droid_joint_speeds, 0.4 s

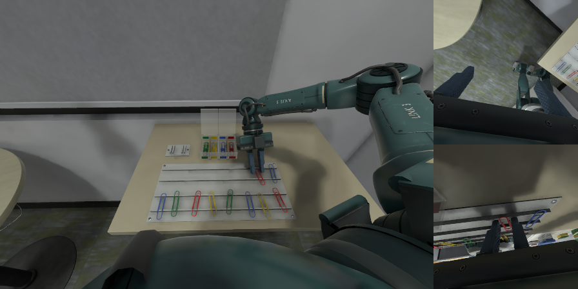R joints 97 51 -121 92 -57 93 -137, 351 -279 16, -63 12 -77, -18 -98 -1, 21. L joints -8 137 20 84 136 -101 11, 389 395 374, 0 0 -100, 0 -100 0, 110. Torso joints 374. Base. Head -22 44. Camera 105 -31 443, 67 -27 -69, -38 -93 0

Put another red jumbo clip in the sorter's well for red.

[0.05, 0.02, 0.01, 0.05, 0.00, 0.01, 0.05, 0.88, 0.00, 0.00, 0.00, 0.00, 0.00, 0.00, 0.00, 0.00, 0.000, 0.000, 0.000, 0.000, 0.00, 0.00]
